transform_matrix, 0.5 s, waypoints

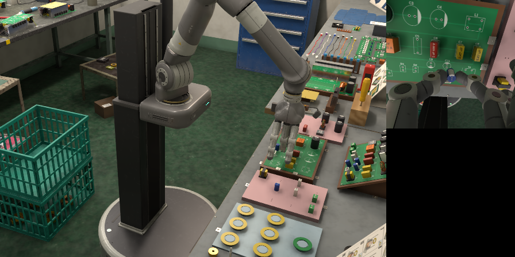R 532 -47 79, 0 -4 -100, 8 -100 4, 12, tips 0 -17 176, 30 105 171, 0 18 178, -30 105 171. Base. Camera 777 -1396 881, -36 79 -49, 90 43 3
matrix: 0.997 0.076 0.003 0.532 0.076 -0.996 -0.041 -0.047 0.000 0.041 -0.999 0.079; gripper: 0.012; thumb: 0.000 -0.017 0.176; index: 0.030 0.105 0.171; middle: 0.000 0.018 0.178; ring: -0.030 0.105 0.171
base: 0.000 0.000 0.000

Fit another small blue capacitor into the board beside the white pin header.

matrix: 1.000 0.015 0.000 0.530 0.015 -0.999 -0.040 -0.042 -0.001 0.040 -0.999 0.068; gripper: 0.000; thumb: 0.000 -0.013 0.175; middle: 0.000 0.010 0.176; ring: -0.030 0.106 0.170
